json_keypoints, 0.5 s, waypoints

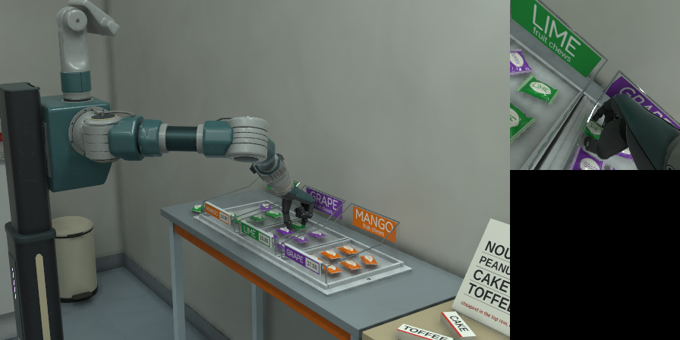R 632 -148 18, 0 1 -100, 100 4 0, 19, tips 15 23 124, 15 71 126, 6 43 71, -10 40 63, -21 39 57. Base. Camera -481 -1747 713, 50 82 -26, 85 -52 -1
{"arm": {"points": [631.7, -149.2, 137.9, 612.9, -149.3, 17.8, 651.5, -147.6, 18.0], "thumb": [15.0, 23.3, 124.2], "index": [15.2, 70.7, 125.5], "middle": [6.4, 43.3, 71.1], "ring": [-9.7, 39.9, 63.4], "little": [-20.9, 39.4, 57.2]}, "base": [0.0, 0.0, 0.000]}

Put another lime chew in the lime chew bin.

{"arm": {"points": [631.2, -154.8, 213.9, 619.3, -154.6, 93.9, 643.0, -153.6, 93.9], "thumb": [16.0, 28.9, 123.2], "index": [15.9, 63.8, 124.4], "middle": [6.4, 44.4, 67.0], "ring": [-9.6, 40.8, 59.7], "little": [-20.9, 40.4, 53.9]}, "base": [0.0, -0.1, 0.000]}
